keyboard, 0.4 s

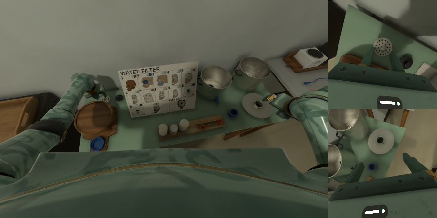R 505 459 241, 42 80 43, 72 -1 -69, 110. L -412 651 423, -9 97 22, 91 -1 41, 44. Base. Head -1 63. Camera 707, 0 89 45, 100 0 0

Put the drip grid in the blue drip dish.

L> f21 w7 k1
